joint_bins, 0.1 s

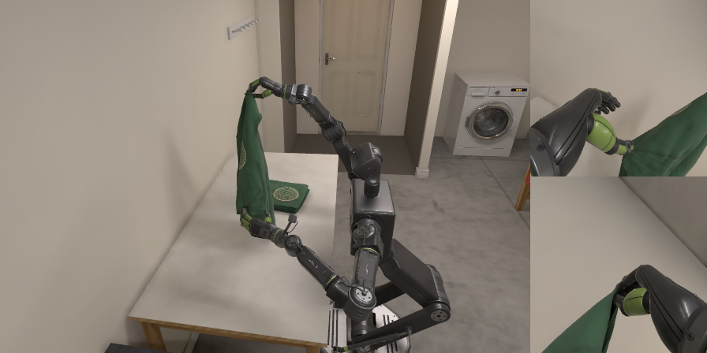R joints 151 5 -90 39 -114 60 -138, 540 -57 766, 88 0 -48, 48 -1 88, 0, tips 18 49 121, 20 60 127, 4 49 123, -13 49 122, -27 51 109. L joints 69 85 -53 125 32 -12 142, 484 232 378, 42 -91 0, -88 -40 -26, 70, tips 15 -5 125, 20 -90 125, 4 -89 125, -12 -90 121, -27 -91 109. Torso joints 313. Base. Camera 175 1375 1201, 19 -85 -49, -98 -19 -6

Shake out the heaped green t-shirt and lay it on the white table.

128 128 128 128 128 128 128 0 128 128 128 128 128 128 128 128 128 128 128 128 128 128 128 128 128 128 128 128 128 128 187 128 128 128 128 128 128 128 128 128 128 128 128 128 128 128 128 128 128 128
